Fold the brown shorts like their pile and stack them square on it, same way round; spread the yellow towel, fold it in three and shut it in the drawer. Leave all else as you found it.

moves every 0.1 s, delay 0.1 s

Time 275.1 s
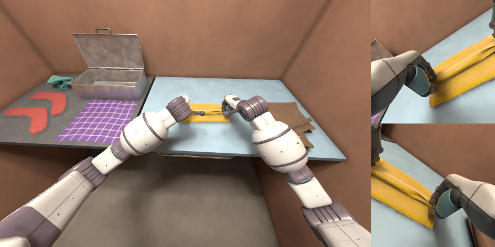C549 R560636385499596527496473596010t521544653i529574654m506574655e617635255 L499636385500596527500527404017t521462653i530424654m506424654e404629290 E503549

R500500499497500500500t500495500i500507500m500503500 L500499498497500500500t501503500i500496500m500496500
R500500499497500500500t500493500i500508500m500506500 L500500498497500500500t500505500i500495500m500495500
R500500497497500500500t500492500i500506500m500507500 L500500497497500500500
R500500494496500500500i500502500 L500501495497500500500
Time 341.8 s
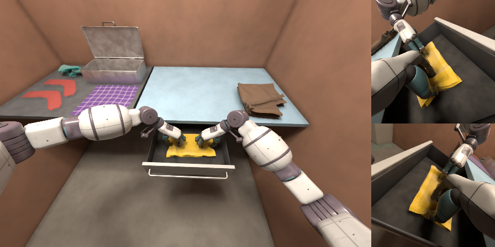C549 R533669348499600500400499505044t521529653i530591654m506595655e618633258 L483668350501600500400501505036t522468653i530412654m506412654e366583297 E503549

R502497500i500499500 L498497500t500501500
R502494500 L498494500
R502491500 L498491500i500501500
R501489499 L499489500
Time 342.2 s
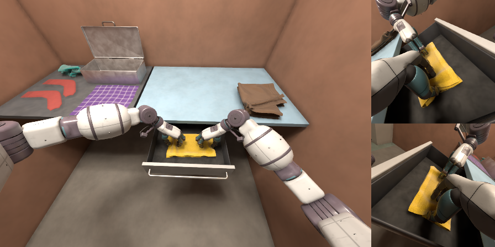C549 R534667347499600500400499505043t521528653i530590654m506593654e618632258 L482667350500600500400500505036t521469653i530413654m506412654e365582297 E503549

R500488499t500494500i500503500m500501500 L500488500
R499487499t500491500i500507500m500505500 L500488500t500505500i500497500m500497500
R500487500t500488500i500510500m500508500 L500488499t500509500i500493500m500493500
R500488499i500508500m500507500 L500488499t500511500i500490500m500490500
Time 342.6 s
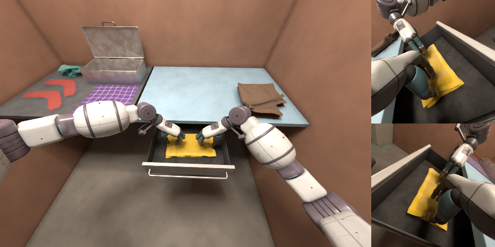C549 R534661347500600500400500505056t521520653i530596654m506597654e619631259 L482661350500600500400500505043t521473653i530410654m506410654e364580296 E503549

R500489498 L501489499t500512500i500489500m500489500
R500490498m500502500 L501491499
R500492499 L500493498e499493501
R499494499 L500495498
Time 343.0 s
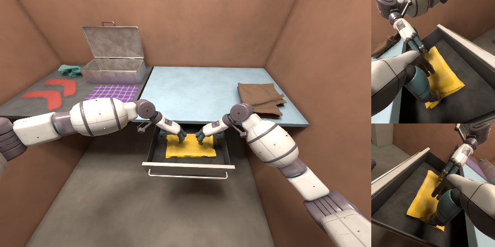C549 R534657347500600500400500505065t521515653i530601654m506601654e620630260 L482657350500600500400500505064t521484653i530400654m506399654e363579296 E503549

L500496499
R500499499
hold
hold
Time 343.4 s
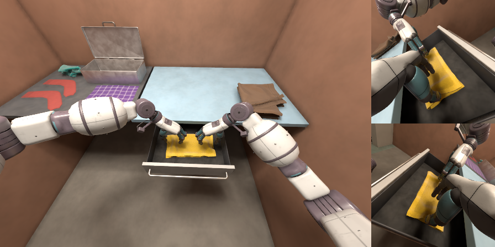C549 R534656346500600500400500505065t521515653i530601654m506601654e620629260 L482657349500600500400500505066t521485653i530399654m506399654e363577297 E503549

hold
R500495500 L500494501500498500500
R500488500 L501487501500496500500
R500480500500501500500 L502478501500494500500
R500475500500502500500 L504474500500492500500
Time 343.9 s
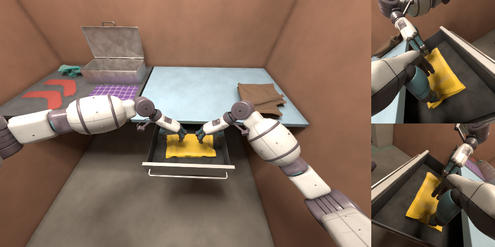C549 R534653346500600500400500505065t521515653i530601654m506601654e621629261 L482653350500600500400500501066t521485653i530399654m506399654e362576296 E503549

R501471500 L504470501500490500500
R501470500500502500500t500499500i500501500m500501500 L504471501500488500500
R502473500500504500500 L504476502501487498500e493488497
R503478501500506500500i500501500 L504483501502487497500t500499500i500501500m500501500
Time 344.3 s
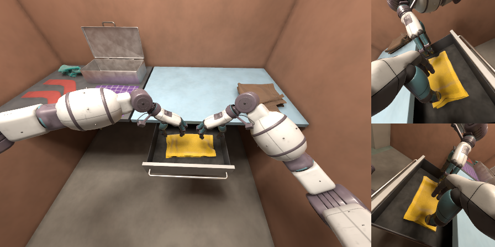C549 R534641347500600500400500509066t521515653i530601654m506602654e622626264 L484641350500600500401500486066t521485653i530399654m506399654e360572296 E503549

R504482501500507500500t500497500i500502500m500502500 L504487502502486496500
R505483501500508500500t500498500m500501500 L504488502502485495500t500498500i500502500m500502500
R506485500500509500500t500497500i500503500m500503500 L503489503503485495500t500496500m500501500
R507486501500509500500t500499500i500501500m500501500 L503490502503486495500t500492500i500504500m500502500
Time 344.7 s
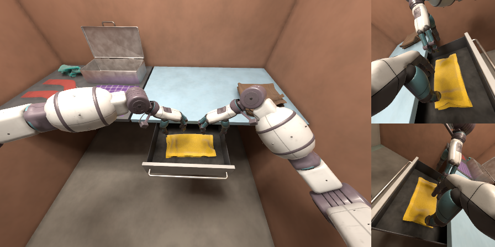C549 R536633347500600500402500519070t521513653i530603654m506603654e624623265 L486635351506600503406506466063t521484653i530400654m506400654e357569293 E503549

R508486501500508500500t500497500i500503500m500504500 L503492502503486495500t500499500i500501500m500501500
R509487501500508500500t500499500i500501500m500501500 L503493503503485495500t500495500i500504500m500503500
R509489501500509500500t500496500i500504500m500504500 L503494502503485496500t500502500i500501500m500501500
R509490501500509500500t500499500i500501500m500501500 L503495502503485496500t500501500m500501500e498509494
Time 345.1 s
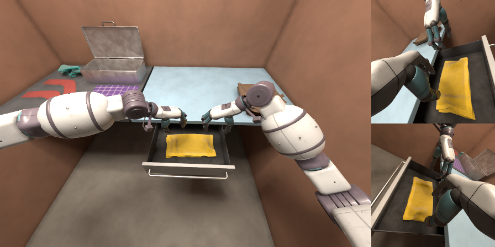C549 R539628347500600500405500531074t521511653i530605654m506606654e627622264 L487632352511599509416514447055t521479653i530404654m506402654e355571289 E503549

R509490502500508500500t500496500i500504500m500504500 L503496501503485495500m500501500
R509491502500508500500t500499500i500501500m500501500 L503497501503486495500t500500501i500501500m500502500
R508492501500508500500t500495500i500504500m500504500 L503499500504486495500t500497500i500502500m500501500
R508491501500508500500t500498500i500501500m500501500 L503500498506487495500t500499500i500501500m500501500
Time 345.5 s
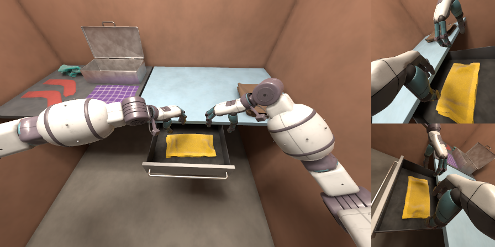C549 R543624348500600500410500543080t521508653i530608655m506609654e629621262 L489630353515598515430521431056t521480654i530404654m506404654e354576287 E503549

R509491501500508500500t500495500i500504500m500504500 L503501496508488495500
R509492502500508500500t500499500i500501500m500501500 L503501494510489495500m500501500
R509492502500509500500t500496500i500505500m500504500 L503501492510489495500
R509492502500509500500t500499500i500502500m500501500 L503502490511489495500t500499500i500501500m500501500
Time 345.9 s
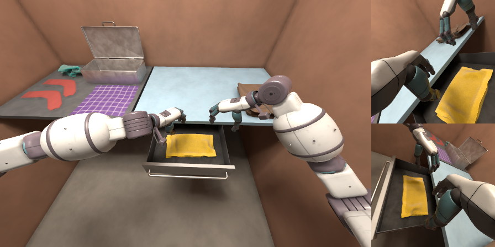C549 R547620349500600500416500554087t521504653i530611655m506612654e631619261 L490630352518594529445534424054t521479653i530405654m506405654e355586282 E503549

R509492502500508500500t500495500i500505500m500505500 L504502489511490495500t500496500i500502500e505528485
R509493502500508500500t500498500i500501500m500502500e501499498 L504502486511490495500t500499500i500501500m500501500e506528485
R509493502500508500500t500495500i499504500m500505500 L503501486511489495500t500498500i500501500m500501500
R508495502500508500500t500499500i499501500m500502500 L503503484511489495500t500501500
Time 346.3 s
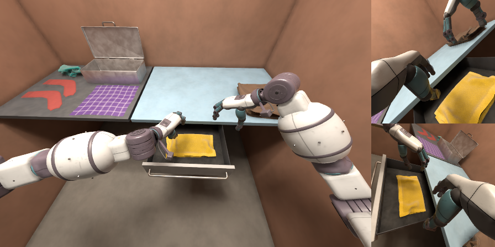C549 R550617349500600500423500564095t521500653i530615655m506616654e633619259 L491630348520587546461550423051t521477653i530406654m506406654e356597276 E503549

R506495502500508499500t500496500i500505500m500505500 L503503483511490495500
R504497501500508500500t500498500i500502500m500502500 L502503482511490495500t500499500i500501500m500501500
R502498501500506500500t501495500i500505500m500505500 L502503481512490496500t500497500
R501500500500504500500t501493500i500506500m500507500 L502503479512491497500t500499500m500501500e514530480
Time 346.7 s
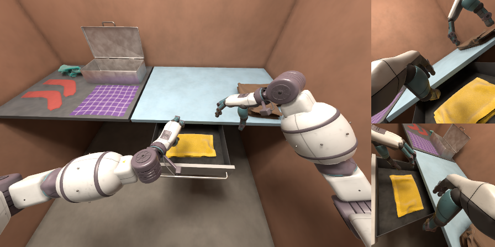C549 R553615350500600500431500572103t521496653i530620655m506620654e633618258 L492630342519577561477564427050t521477653i530407654m506406654e361611268 E503549

R501500500t500491499m500509500 L503504474513492497500t500497500i500502500m500501500e512527478
R501500500500501500500i500506499m500507500 L502505469514493498500t501491498i500506499m500503499e511526475
Ri500504499 L501506464514493498500t500498500i500502500m500503500e511526471
L501506462514493498500t500496499i500503500m500502500e511525470
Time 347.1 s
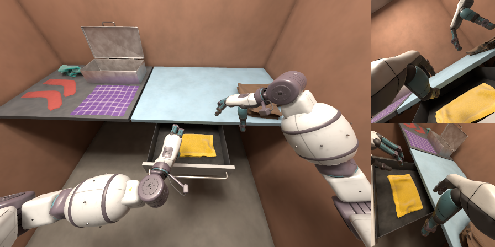C549 R553615350500600500433500574119t521487652i530628654m505629655e633618258 L492630331514563576488578438041t522471653i530411654m506409654e366622258 E503549

Rt500499500 L501506461515494498500t500489498i500507499m500504499e512522471
L502507462514494499500t500500501i500501500m500502500e512520473
L502509464513495499500t500502501m500500501e510517476
L502511465511497500500t500498500i500503500m500502500e508513479
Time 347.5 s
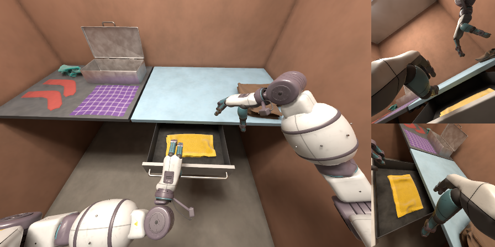C549 R553615350500600500433500574119t521486652i530630654m505630655e633619258 L493631316509546588496589454034t522467652i530414654m506412654e370631246 E503549

L501516464510498500500t500501500i500502500m500502500e505510480
L501519464509498500500t500498500i500501500m500501500e506509481
L502523466509499500500t501489498i500505499m500504499
L503526470509499500500t500499501i500501501m500502501
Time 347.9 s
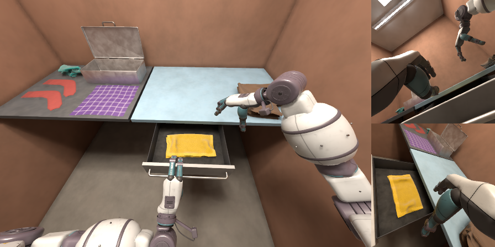C549 R553615350500600500433500574119t521486652i530630654m505630655e634619258 L493636301507532594498595468033t522467653i530415654m506413654e372636237 E503549

L502528476509499500500i500502501m500504501
L502530482509498500500t499501500i500500501m500501500
L503533489509499501500t499502500m500502500
L503536494509500501500e514510502
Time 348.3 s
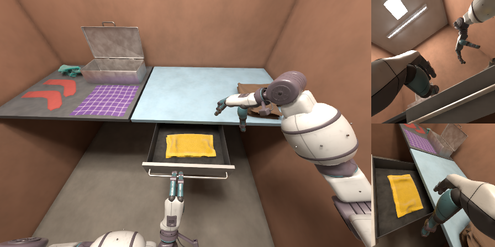C549 R553615350500600500433500574119t521486652i530630654m505630655e633619258 L493647292505519598500598481026t522464653i530418655m506417654e376640231 E503549

L502538497508500500500e515510504
L501537498508500500500e517511503
L501530501507500500500t500501500e516509502
L501522506505499500500e513507504
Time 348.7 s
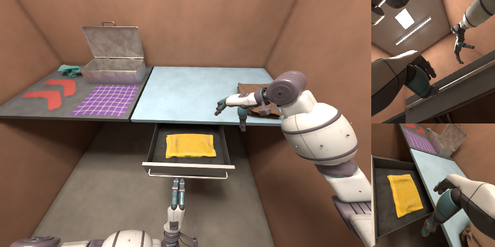C549 R553615350500600500433500574119t521486652i530630654m505630655e633618258 L494662290506504600499600496028t521466653i530418655m506417655e384645232 E503549

L501513510503499500500
L501508512502500500500
L500503509
hold
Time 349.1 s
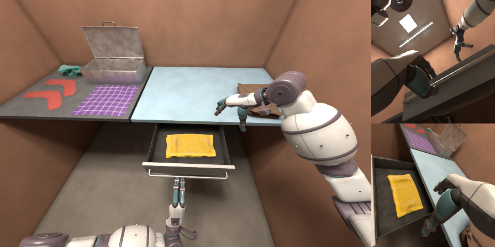C549 R553615350500600500433500574119t521486652i530630654m505630655e633619258 L494666294506500600500600500028t521466653i530418655m506417655e386646234 E503549

hold
hold
L501500505
L501500510
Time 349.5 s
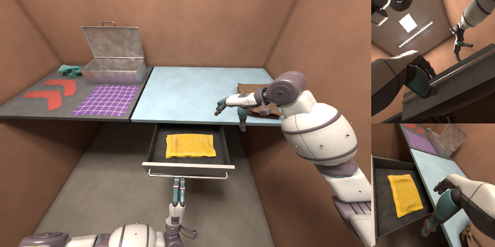C549 R553615350500600500433500574119t521486652i530630654m505630655e633619258 L494666295506500600500600500028t521466653i530418655m506417655e386646235 E503549

L501500512
L501500510
L500500507
hold
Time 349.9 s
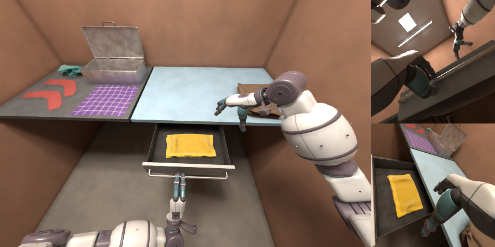C549 R553615350500600500433500574119t521486652i530630654m505630655e633619258 L495666299506500600500600500028t521466653i530418655m506417655e387646237 E503549

L500500500
hold
Lt500499500i500502500m500502500
Lt500496500i500505500m500505500
Li500505500m500505500
Lt500496500i500505500m500505500
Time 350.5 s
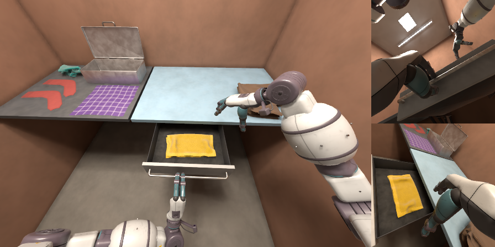C549 R553615350500600500433500574119t521486652i530630654m505630655e633619258 L495666300506500600500600500025t521465653i530420655m506419655e387646237 E503549

Lt500496500i500505500m500506500
Li500505500m500505500
Lt500496501i500501500m500506500
Lt500496500m500500499
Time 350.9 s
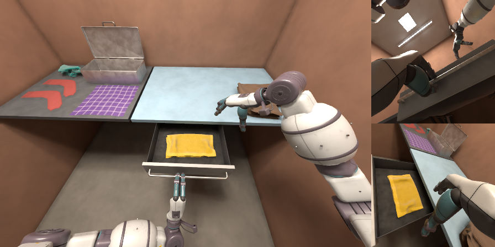C549 R553615350500600500433500574119t521486652i530630654m505630655e633619258 L495666300506500600500600500015t521460653i530425655m506425655e387646237 E503549

Lt500495500
Lt500494500
Lt500495500
Lt500500499i500502500
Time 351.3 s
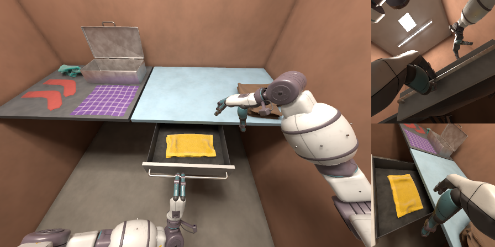C549 R553615350500600500433500574119t521486652i530630654m505630655e633619258 L495666300506500600500600500010t521455653i530425655m506425655e387646237 E503549

Lt501487495i500511496m500505498
Lt503473489i499520492m500510496
Lt505463483i499526489m501514494
hold
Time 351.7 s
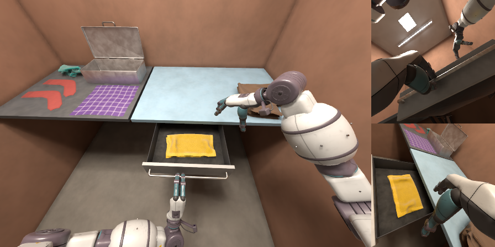C549 R553615350500600500433500574119t521486652i530630654m505630655e633619258 L495666300506500600500600500007t522453653i530427654m506426654e387646237 E503549

Li500525489
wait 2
L500500501
L500500503
L500500508
L501500515
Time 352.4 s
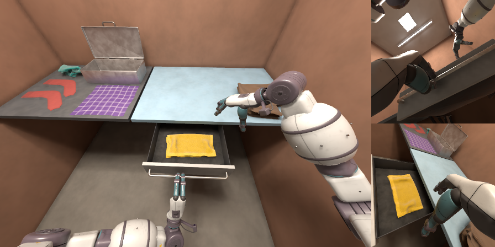C549 R553615350500600500433500574119t521486652i530630654m505630655e633619258 L495666300506500600500600500005t522452652i530427654m506426654e387646237 E503549

L501500522
L501499528
L501499531
L501499530
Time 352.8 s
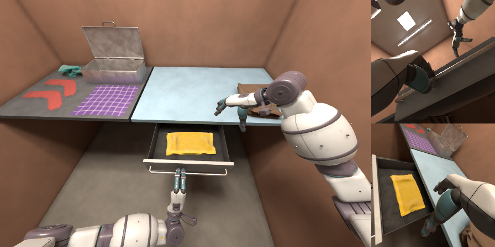C549 R553615350500600500433500574119t521486652i530630654m505630655e633618258 L495667309506500600500600500000t521445650i530434652m507436650e388646240 E503549

L501498531m500503499
L501498534
L501498535t500510503i500493502m499495504
L501498536m499498504
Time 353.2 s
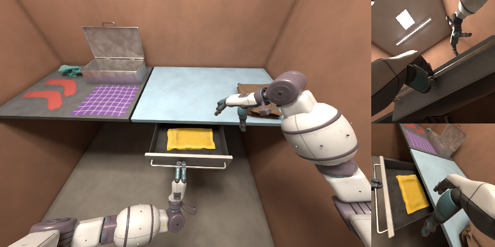C549 R553615350500600500433500574119t521486652i530630654m505630655e634619258 L496667320506500600500600500000t521445650i530433652m506435651e390646246 E503549

L501497536
L501499534i500495502m500502502
L501500534t502493498i500504499m500500499
L500500535t503478492i500514495m501505497
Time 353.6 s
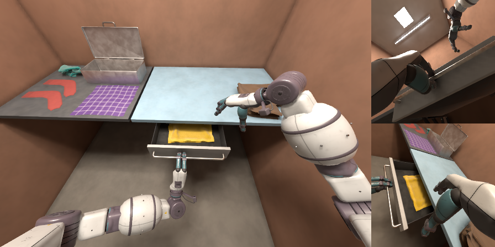C549 R553615350500600500433500574119t521486652i530630654m505630655e633619258 L496666331506500600500600500000t521450651i530429654m506435654e392645250 E503549

L500500535t505466484i499522490m501509494
L501498536
L501497536
L500497535m500507497
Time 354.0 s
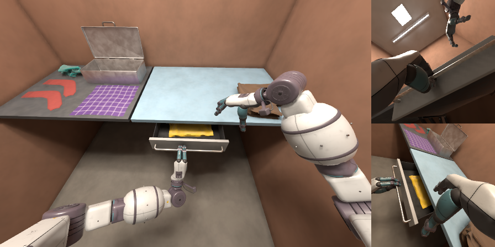C549 R553615350500600500433500574119t521486652i530630654m505630655e633619258 L497667343506500600500600500000t521445650i527433652m506438651e394645255 E503549

L500497535t501509503i503493503m499498503
L499497535t502497499i503500500m500498501
L500497534t503483493i502509496m500503498
L501498532t505469484i500519491m501508495
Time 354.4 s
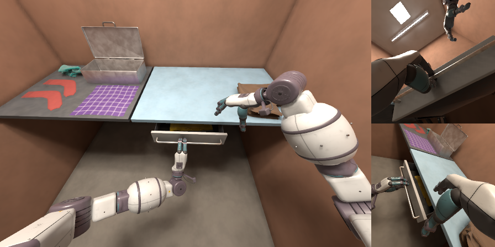C549 R553615350500600500433500574119t521486652i530630654m505630655e633619258 L497667355506500600500600500000t522447651i530431653m506437653e398645260 E503549

L500497529
L500496527t505471485
L500496524
L500496521
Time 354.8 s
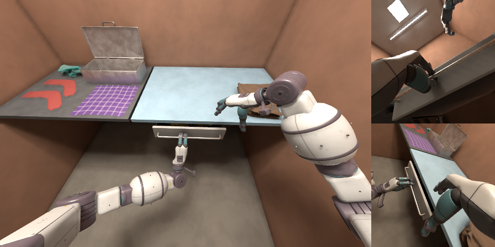C549 R553615350500600500433500574119t521486652i530630654m505630655e633618258 L498667365506500600499600500000t522444650i531433652m506439651e402644265 E503549

L500496517
L500496514
L500496511
hold
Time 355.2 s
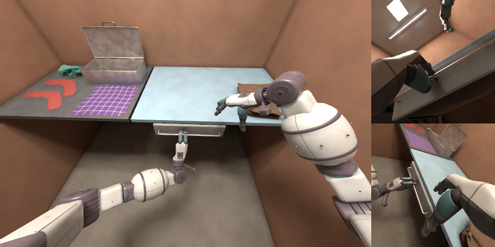C549 R553615350500600500433500574119t521486652i530630654m505630655e633618258 L498667369506500600500600500000t522444650i531433652m506439651e403644267 E503549

L499496507
hold
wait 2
L500497506501499500500
L500497508502499500500
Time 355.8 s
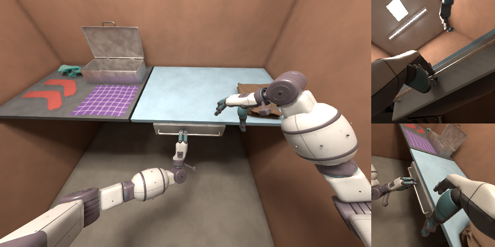C549 R553615350500600500433500574119t521486652i530630654m505630655e633619258 L498667369506500600500600500000t522444650i531433652m506439651e403644267 E503549

L500497510502499500500
L500498511503499499500
L500498512503499499500
L500498511503499500500
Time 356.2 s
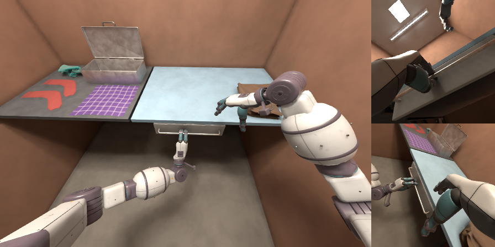C549 R553615350500600500433500574119t521486652i530630654m505630655e633619258 L498667371505497600500600503000t522444650i531433652m506439652e405644268 E503549

L500498511502499500500
L500498511503499500500
L500498511
L500498511502499500500
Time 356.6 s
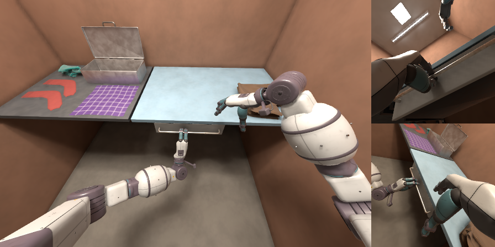C549 R553615350500600500433500574119t521486652i530630654m505630655e634619258 L498667374505494600500600506000t522443650i531433652m506438652e408644270 E503549

L500498511t504473486i498518492
L500498511
L499498511
L499498511
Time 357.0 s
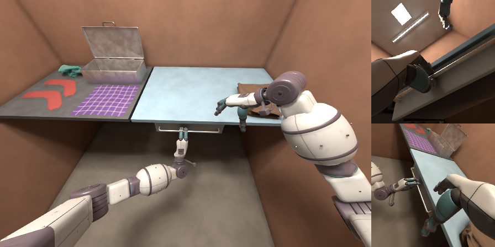C549 R553615350500600500433500574119t521486652i530630654m505630655e633619258 L498667376505494600500600506000t522443650i531433652m506438652e409644271 E503549

L500498511
L500498511
L499498510t505472486
L499498510
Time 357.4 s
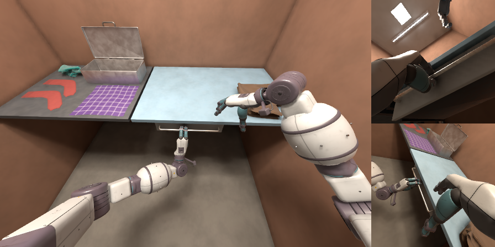C549 R553615350500600500433500574119t521486652i530630654m505630655e634619258 L498667378505493600500600507000t522443650i531433652m506438652e410644272 E503549

L499498511
L500498511
L500498511
L499497511i498519491
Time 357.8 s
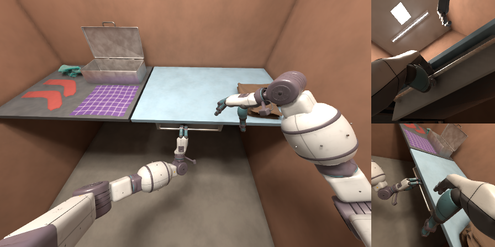C549 R553615350500600500433500574119t521486652i530630654m505630655e633619258 L498667381505493600500600507000t522442650i531432653m506438652e412644273 E503549

L499497511
L499497512
L499498512
L499498512
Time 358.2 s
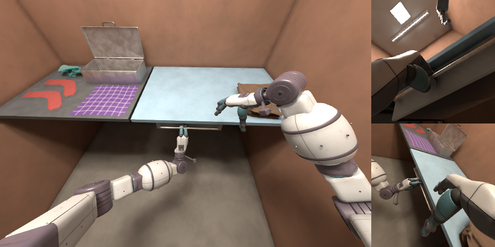C549 R553615350500600500433500574119t521486652i530630654m505630655e633619258 L499667383505493600500600507000t521443650i527432652m506438652e412644274 E503549

L499498510
L500500500500500500500
hold
hold
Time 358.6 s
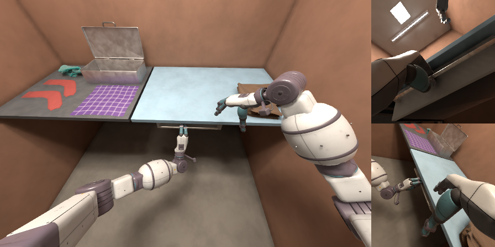C549 R553615350500600500433500574119t521486652i530630654m505630655e633619258 L499667383505493600500600507000t521443650i527432652m506438652e413644275 E503549

Lm500508496
hold
hold
Lt503483492i501512495m501505497
Lt501497499i500502500m501501500
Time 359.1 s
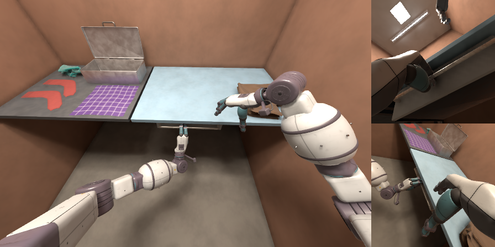C549 R553615350500600500433500574119t521486652i530630654m505630655e633619258 L499667383505493600500600507000t520442650i527432652m505438652e413644275 E503549

Lt500501500i500499500m500499500
Lm500499500
Lt500501500i500500499m500498500
Lt500510502i501494501m500491501
Lt501515502i501490501m500489501
Lt501521503i501487501m500489501
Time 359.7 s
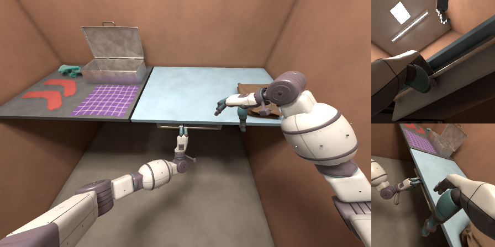C549 R553615350500600500433500574119t521486652i530630654m505630655e633619258 L499667383505493600500600507000t521446650i528426653m506432653e413644275 E503549

Lt501521503i502491501m500489502
Lt500519502m500492501
Lt500516502i501500500
Lt500513502i500502500
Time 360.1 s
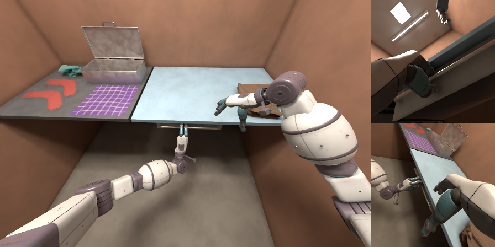C549 R553615350500600500433500574119t521486652i530630654m505630655e633619258 L499667383505493600500600507024t522462652i529415655m505420654e413644275 E503549

Lt500511502i500503500
Li500503500
Lt500508502
Lt500506502
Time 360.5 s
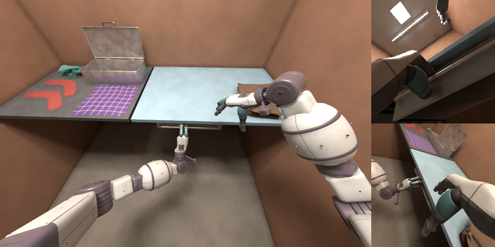C549 R553615350500600500433500574119t521486652i530630654m505630655e633619258 L499667383505494600500600506030t522469653i530418654m505419654e413644275 E503549

hold
L499501505t499505501
Lt499505501
L499501504t499504501
L498500500
L498499496500500500500t499504501
L498499493499500500500t499501500
